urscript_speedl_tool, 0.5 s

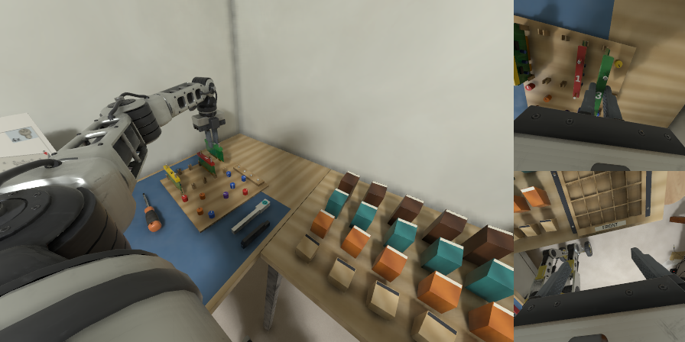R 475 210 -152, 0 100 0, 77 0 -64, 110. L -178 332 623, 0 100 0, 72 0 69, 14. Base. Head 40 37. Camera 458, 0 61 80, 100 0 0

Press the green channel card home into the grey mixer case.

speedl(in_tool([0.000, 0.000, 0.000, 0.00, 0.00, 0.00]), a=5) # right
rq_move(0) # right
speedl(in_tool([-0.090, -0.102, -0.117, 0.01, -0.01, 0.21]), a=5) # left
rq_move(255) # left
set_base([0.000, 0.000, 0.000])
set_head([0.00, 0.00])
